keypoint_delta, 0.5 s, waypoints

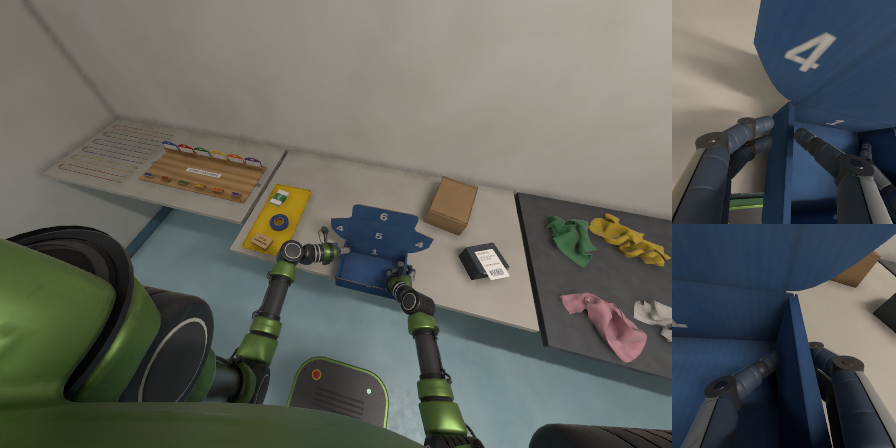R 257 868 395, 37 57 73, 93 -27 -25, 4, tips 0 -10 145, 12 13 146, -12 8 146. L 15 803 450, 41 74 54, 91 -33 -24, 22, tips 0 20 146, 12 -19 147, -12 -19 146. Base. Head 15 55. Camera 1698, 0 82 57, 100 0 0

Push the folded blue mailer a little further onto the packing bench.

R499503500506496500497498502t500519491i500479489m500479488 L499528501498501499506499497t500500500i500500500m500500500 B500499500 E501500
